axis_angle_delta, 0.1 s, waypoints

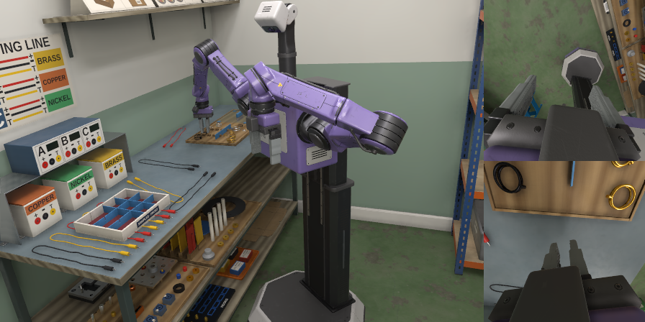R 123 -685 93, 1 0 -100, -82 58 0, 20. L 318 281 302, 0 0 -100, 0 -100 0, 94. Base. Camera 840 1213 714, -40 -84 -37, -88 46 -8

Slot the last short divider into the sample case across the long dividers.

right position: -5.8 -4.4 -0.1; rotation: -0.16 0.07 -0.98 2.9
left position: 0.1 0.0 0.0; rotation: 1.00 -0.01 -0.09 0.1
base: 0.0 0.0 0.0
